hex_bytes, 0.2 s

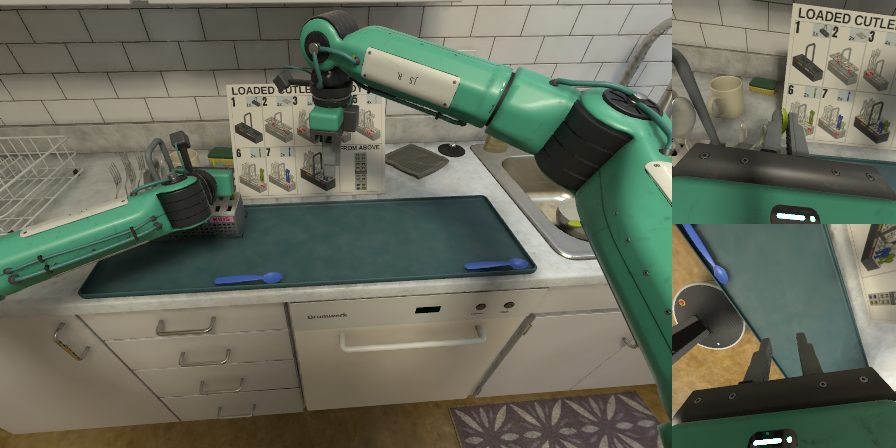R -6 311 523, 1 100 0, 24 -1 97, 32. L -269 371 612, -8 26 96, 100 7 6, 7. Base. Head -3 41. Camera 1446, 0 66 75, 100 0 0

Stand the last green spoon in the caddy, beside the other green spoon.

800800800800800800B5073380983B7F97CD7F0FFF800800800800800
